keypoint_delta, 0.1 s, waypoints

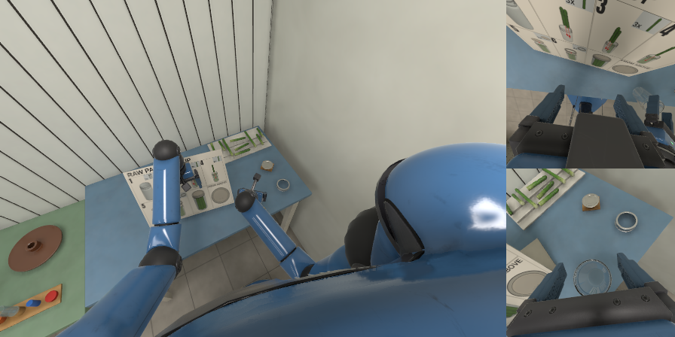R 3 788 442, 13 79 60, 98 0 -21, 94. L -266 671 396, 0 100 0, 91 0 41, 94. Base. Camera 922, 0 80 60, 100 0 0

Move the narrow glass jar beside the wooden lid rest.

R499541497499499500499500500 L500500500
